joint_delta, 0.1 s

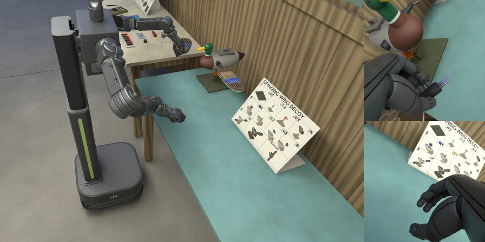R joints 67 92 -119 136 -19 -48 115, 365 -329 902, 28 9 -96, 95 -20 25, 26, tips 13 20 105, 20 58 105, 6 58 106, -9 34 55, -18 33 49. L joints 43 48 -42 105 59 -71 8, 539 198 978, -4 1 -100, -84 54 4, 10, tips 12 -29 105, 21 -51 105, 5 -51 106, -9 -35 47, -18 -35 43. Torso joints 782. Base. Camera -42 -1338 1888, 29 68 -67, 94 -33 8

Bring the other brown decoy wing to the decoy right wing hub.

R500501500500500501499501t500500500i500500500m500500500r500500500l500500499 L562461469413467502531490t503481492i498509497m499511495r500500500l500500500 B500500500
